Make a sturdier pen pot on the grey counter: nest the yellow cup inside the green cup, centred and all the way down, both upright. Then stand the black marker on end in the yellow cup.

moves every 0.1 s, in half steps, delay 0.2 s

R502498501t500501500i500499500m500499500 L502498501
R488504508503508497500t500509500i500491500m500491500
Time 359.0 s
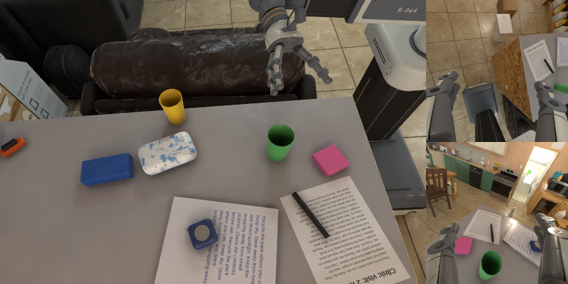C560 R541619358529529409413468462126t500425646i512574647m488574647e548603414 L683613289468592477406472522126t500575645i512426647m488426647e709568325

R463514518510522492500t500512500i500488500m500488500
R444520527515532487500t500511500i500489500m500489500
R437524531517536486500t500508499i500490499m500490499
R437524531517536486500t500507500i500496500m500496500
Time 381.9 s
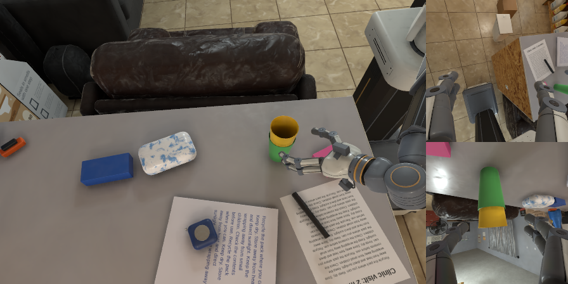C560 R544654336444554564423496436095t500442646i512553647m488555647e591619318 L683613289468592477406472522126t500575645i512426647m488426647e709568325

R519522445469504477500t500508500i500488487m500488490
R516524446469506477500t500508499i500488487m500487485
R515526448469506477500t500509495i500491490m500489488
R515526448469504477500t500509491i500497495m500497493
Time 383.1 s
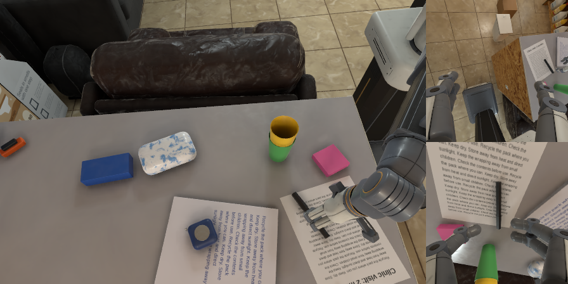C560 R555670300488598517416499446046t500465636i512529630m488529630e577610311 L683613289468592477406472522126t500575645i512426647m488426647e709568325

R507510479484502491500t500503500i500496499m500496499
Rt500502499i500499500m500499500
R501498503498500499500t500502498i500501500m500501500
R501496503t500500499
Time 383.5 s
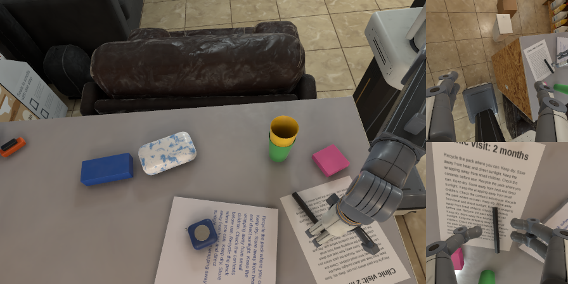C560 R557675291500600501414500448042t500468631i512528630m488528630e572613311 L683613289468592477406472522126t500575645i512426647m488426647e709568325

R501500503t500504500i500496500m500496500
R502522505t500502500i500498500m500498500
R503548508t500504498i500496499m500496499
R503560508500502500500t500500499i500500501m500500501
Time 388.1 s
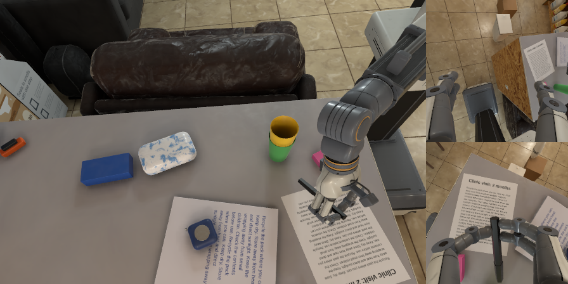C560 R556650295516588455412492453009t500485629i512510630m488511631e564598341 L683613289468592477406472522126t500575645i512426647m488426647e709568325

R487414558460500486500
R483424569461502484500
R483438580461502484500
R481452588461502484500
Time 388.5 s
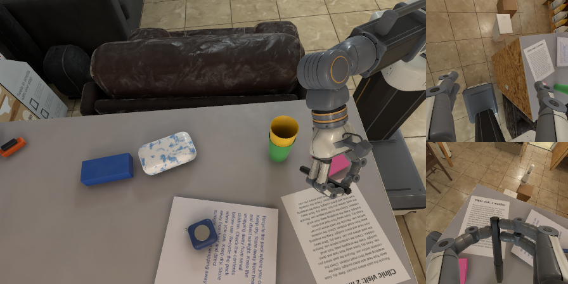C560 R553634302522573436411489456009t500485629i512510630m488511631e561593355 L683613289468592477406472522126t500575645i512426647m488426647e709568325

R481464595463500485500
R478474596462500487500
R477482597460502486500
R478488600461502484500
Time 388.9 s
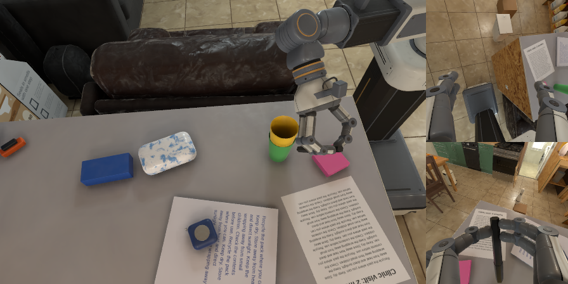C560 R550623319528551419409487461009t500485629i512510630m488511631e556596378 L683613289468592477406472522126t500575645i512426647m488426647e709568325

R479492598463500485500
R480496596465500486500
R485498575472500489500
R493498539485500495500
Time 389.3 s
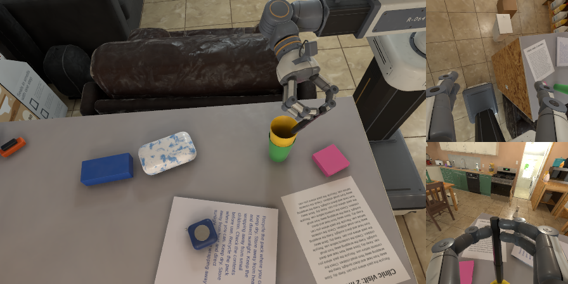C560 R545620338530525408407486466009t500485629i512510630m488511631e552606398 L683613289468592477406472522126t500575645i512426647m488426647e709568325

hold
hold
hold
hold
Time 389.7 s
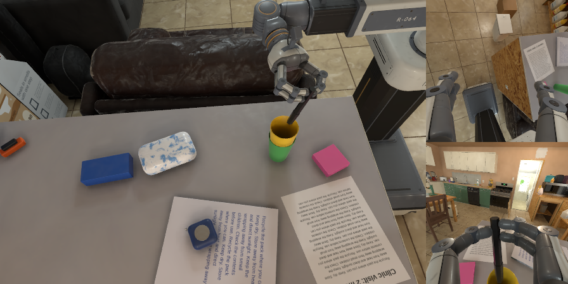C560 R543619348530511405406486468009t500485629i512510630m488511631e549612407 L683613289468592477406472522126t500575645i512426647m488426647e709568325

R502496501
hold
R503496499
hold
hold
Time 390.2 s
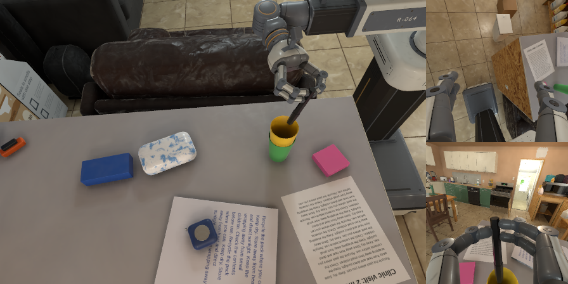C560 R543619348531512406406486468009t500485629i512510630m488511631e549612407 L683613289468592477406472522126t500575645i512426647m488426647e709568325

hold
R504526500501500498500
R504558500502502496500
R500580500503502495500
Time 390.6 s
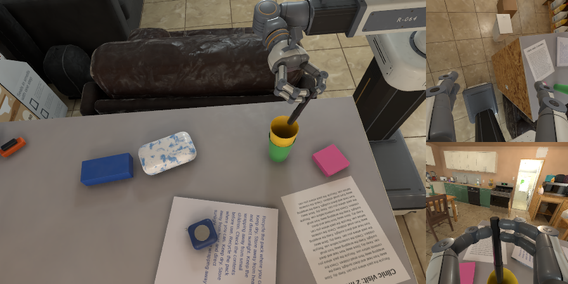C560 R543619347531512406406486468009t500485629i512510630m488511631e549612407 L683613289468592477406472522126t500575645i512426647m488426647e709568325

R495584502
R490580502
R491572505
R494558504
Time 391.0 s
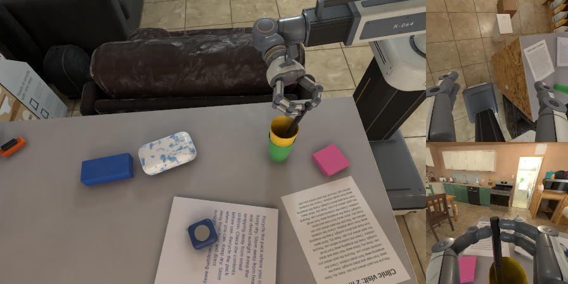C560 R543633347530512405406489469009t500485629i512510630m488511631e549623407 L683613289468592477406472522126t500575645i512426647m488426647e709568325

R496548505
R497536503
R497526503
R499512502
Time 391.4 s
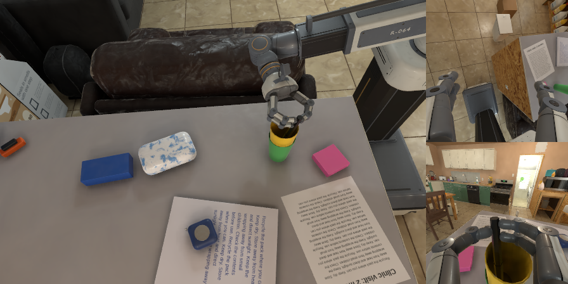C560 R541646348530512405406489469009t500485629i512510630m488511631e547634407 L683613289468592477406472522126t500575645i512426647m488426647e709568325

R502504501
hold
hold
hold
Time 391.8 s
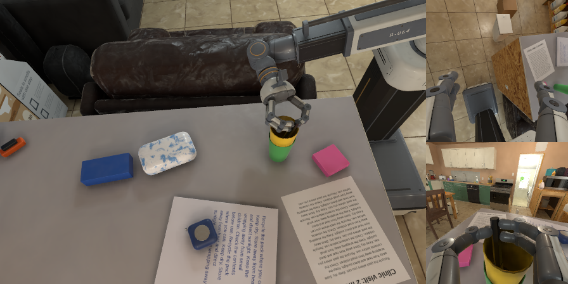C560 R540650348530512405406489469009t500485629i512510630m488511631e546637408 L683613289468592477406472522126t500575645i512426647m488426647e709568325

R501496503t500503499i500498499m500498499
Rt500499500i500499500m500499500
R501496503t500498500i500502500m500502500
R502494501t500497500i500503500m500503500
R502492501t500497500i500505500m500505500
R501486503t500493500i500509500m500509500
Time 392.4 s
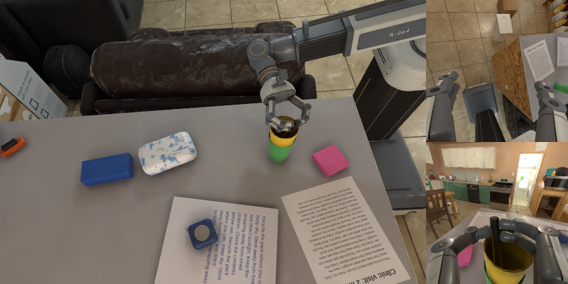C560 R540650348530512405406489469011t500483630i512511631m488512631e546637408 L683613289468592477406472522126t500575645i512426647m488426647e709568325

R498474510t500486500i500516500m500516500
R496458518t500483506i500521507m500521507
R495436526t500485507
R494416528i500511506m500511506
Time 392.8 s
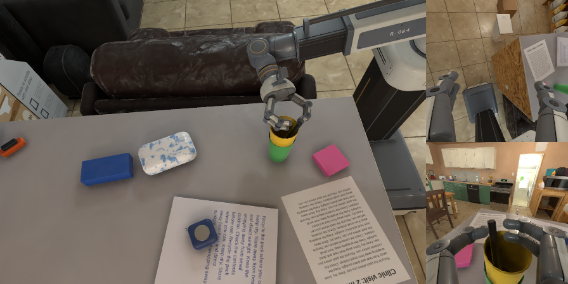C560 R540647349530512405406489469032t500474630i512522631m488523631e546633409 L683613289468592477406472522126t500575645i512426647m488426647e709568325

R494400523i500506503
R497394516m500502501
R499400511
R500416509
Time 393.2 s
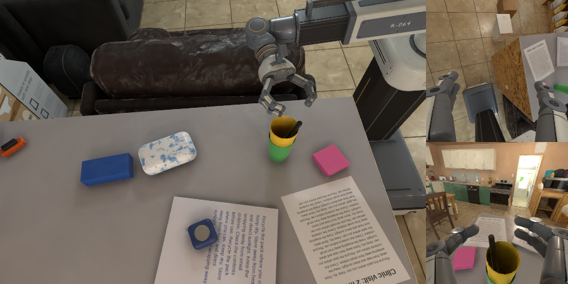C560 R538633354530513405406489469058t500462636i512536638m488537638e545623412 L683613289468592477406472522126t500575645i512426647m488426647e709568325

R501448507
R501478503
Rt500500501
hold
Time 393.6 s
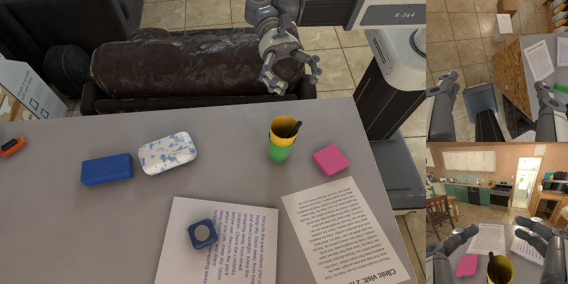C560 R538617356530513405406489468059t500462637i512538639m488538639e545609414 L683613289468592477406472522126t500575645i512426647m488426647e709568325

Rt500499501
hold
hold
hold
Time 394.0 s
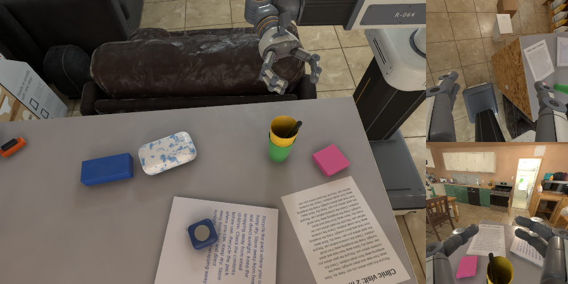C560 R538616356530512405406489469059t500461638i512538639m488538639e545610413 L683613289468592477406472522126t500575645i512426647m488426647e709568325

hold
R502498501
hold
hold
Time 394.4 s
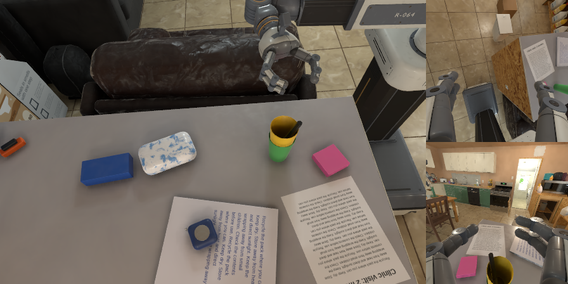C560 R538616356530512405406489469060t500461638i512538639m488538639e545610413 L683613289468592477406472522126t500575645i512426647m488426647e709568325

hold
hold
hold
hold
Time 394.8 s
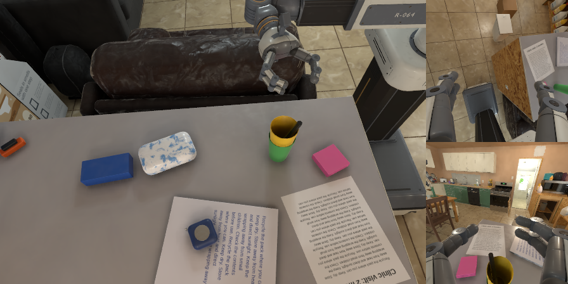C560 R538616356530512405406489469060t500461638i512538639m488538639e545610413 L683613289468592477406472522126t500575645i512426647m488426647e709568325

done
